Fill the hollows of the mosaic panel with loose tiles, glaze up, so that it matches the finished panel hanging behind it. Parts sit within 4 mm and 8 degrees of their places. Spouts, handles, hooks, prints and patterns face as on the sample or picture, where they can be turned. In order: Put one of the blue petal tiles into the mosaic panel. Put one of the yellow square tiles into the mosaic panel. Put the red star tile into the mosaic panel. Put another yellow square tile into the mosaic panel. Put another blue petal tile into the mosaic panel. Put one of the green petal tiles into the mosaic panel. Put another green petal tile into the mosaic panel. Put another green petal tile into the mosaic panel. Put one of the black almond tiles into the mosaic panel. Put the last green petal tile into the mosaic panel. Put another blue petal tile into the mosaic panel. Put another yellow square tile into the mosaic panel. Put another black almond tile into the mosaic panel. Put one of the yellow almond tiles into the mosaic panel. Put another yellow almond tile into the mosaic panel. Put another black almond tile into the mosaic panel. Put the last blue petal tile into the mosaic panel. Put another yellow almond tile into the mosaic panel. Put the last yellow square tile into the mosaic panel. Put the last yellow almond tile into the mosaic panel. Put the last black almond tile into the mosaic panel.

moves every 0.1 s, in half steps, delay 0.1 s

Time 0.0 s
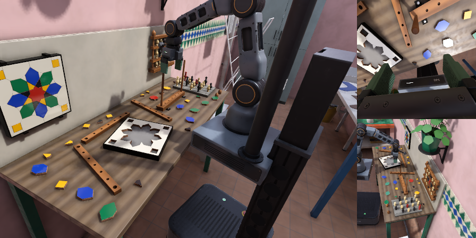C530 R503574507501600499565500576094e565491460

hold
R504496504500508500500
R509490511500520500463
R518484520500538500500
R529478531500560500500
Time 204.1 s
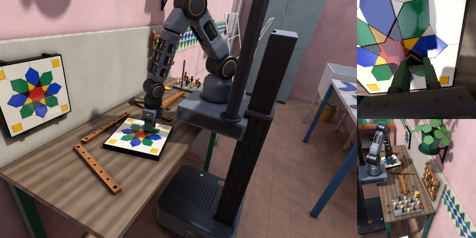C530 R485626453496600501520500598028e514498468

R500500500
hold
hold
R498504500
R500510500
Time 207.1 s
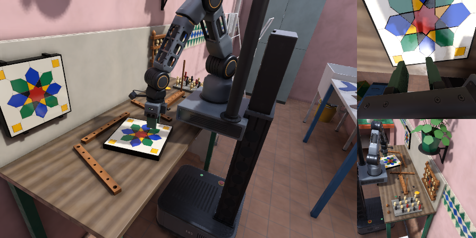C530 R491605430498600500519500598036e531489465

R518440431500500498500
R513456449498500496500
R509472467
R503486484
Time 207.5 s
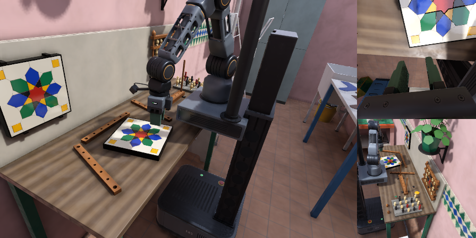C530 R494594417500600500519500598036e536487464

hold
hold
hold
hold
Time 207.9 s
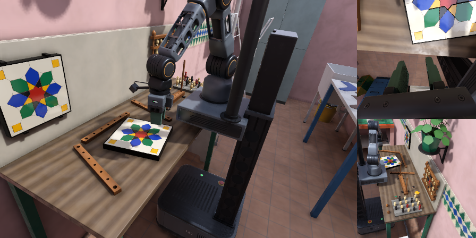C530 R495593416500600500519500598036e536487464

hold
hold
hold
hold
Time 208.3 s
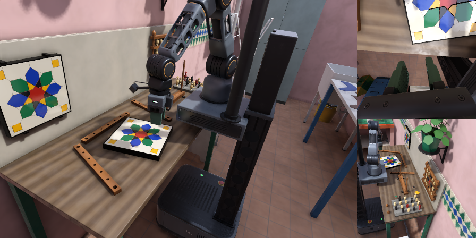C530 R495593416500600500519500598036e536487464

hold
hold
hold
hold
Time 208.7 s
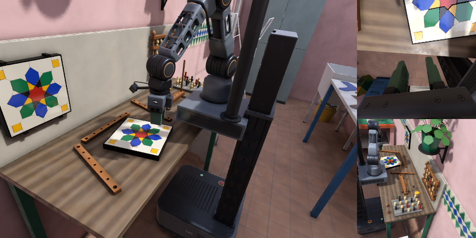C530 R495593416500600500519500598036e536487464

done
